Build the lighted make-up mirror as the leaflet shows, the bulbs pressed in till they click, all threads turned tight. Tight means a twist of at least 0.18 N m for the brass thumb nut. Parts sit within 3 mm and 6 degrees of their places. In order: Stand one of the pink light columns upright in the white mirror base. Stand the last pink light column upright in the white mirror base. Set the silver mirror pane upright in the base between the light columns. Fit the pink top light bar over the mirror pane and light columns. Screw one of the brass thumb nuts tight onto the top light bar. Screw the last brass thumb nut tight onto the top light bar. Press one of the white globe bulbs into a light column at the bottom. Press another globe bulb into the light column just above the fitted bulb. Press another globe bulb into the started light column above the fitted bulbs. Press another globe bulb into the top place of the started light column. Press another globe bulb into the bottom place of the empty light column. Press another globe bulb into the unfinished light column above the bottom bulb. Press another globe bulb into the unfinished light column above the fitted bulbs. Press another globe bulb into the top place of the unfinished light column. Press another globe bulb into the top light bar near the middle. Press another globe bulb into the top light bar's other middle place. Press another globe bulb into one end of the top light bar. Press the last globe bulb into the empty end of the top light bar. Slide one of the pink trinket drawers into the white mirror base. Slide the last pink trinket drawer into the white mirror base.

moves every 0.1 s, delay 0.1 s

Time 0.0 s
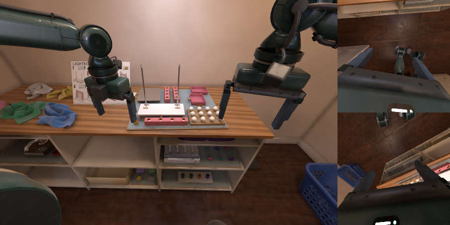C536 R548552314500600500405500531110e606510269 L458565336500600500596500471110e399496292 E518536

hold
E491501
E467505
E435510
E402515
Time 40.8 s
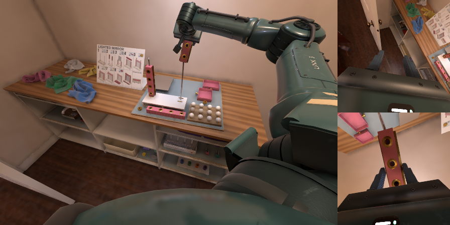C544 R523550427516555582404488527047e575525338 L381531281454571553576500565054e374537202 E465544

R489501490513500487500
R490502490513500487500
R491504491512500489500
R495504495507500494500
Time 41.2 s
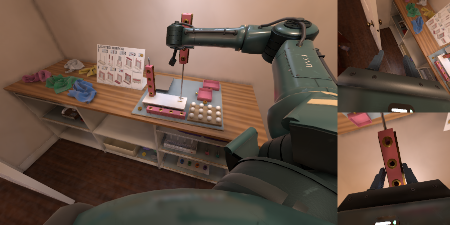C544 R518551423525534591403502526047e572525340 L381531281454571553576500565054e374537202 E465544

R499504500501499499500
R501502501
hold
hold
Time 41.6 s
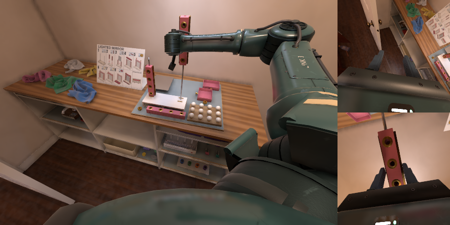C544 R518553422525531592403504525047e571526340 L381531281454571553576500565054e374537202 E465544

R502506502499501502500
R503513503498500503500
R503523503497500502500
R503536504496500502500
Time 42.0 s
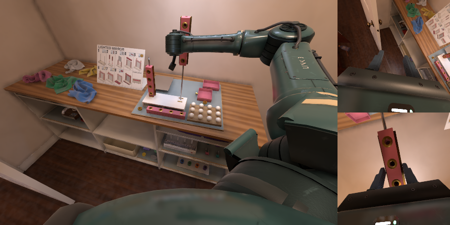C544 R518553423525530592403501525047e572527341 L381531281454571553576500565054e374537203 E465544

R503554504e496511503
R504560505
R502566502
R503567502494500500500
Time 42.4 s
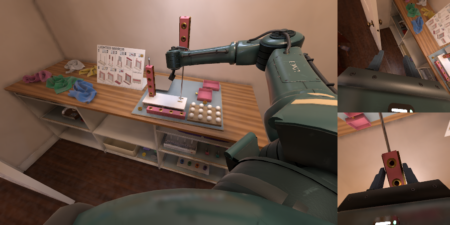C544 R518568424524530592403499525048e570530342 L381531281454571553576500565054e374537202 E465544

R504567502e488519505
R502557503498500500463e486517504
R500533499
R500512498
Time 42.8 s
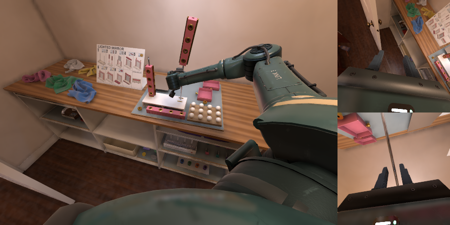C544 R519594424525534591403501526027e565539343 L381531281454571553576500565054e374537202 E465544

hold
hold
R498496492500500500540
R496491484501500500540
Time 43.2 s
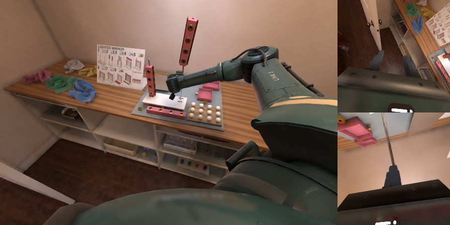C544 R519595423525534591403501526000e565541343 L381531281454571553576500565054e374537201 E465544

R496482480502500501540
R497473480502500501540
R498465486504500502540
R501460493506501503534e513487495
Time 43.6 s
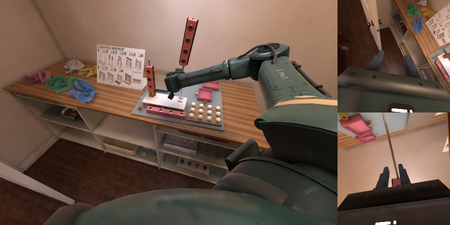C544 R517585415524532592403499525031e569538342 L381531281454571553576500565054e374537202 E465544

R502458496506501504500e512487495
R502458496506500504500e513488494
R502459496506500503500e510491495
R502462496506500503500e510493495
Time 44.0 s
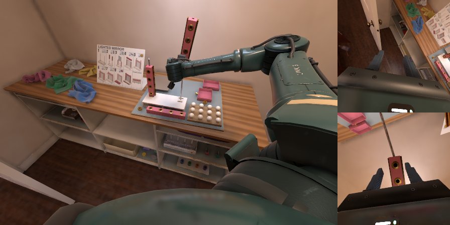C544 R518567413522525594404491525060e574533340 L381531281454571553576500565054e374537202 E465544

R502471497504500502500e507493496
R501481499503500501500
R500491500
R500497500
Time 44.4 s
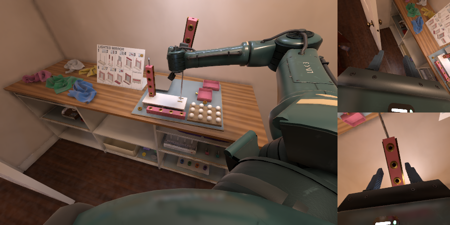C544 R519556412522520596404487524060e577530338 L381531281454571553576500565054e374537202 E465544

hold
hold
hold
R502502506
R503503511
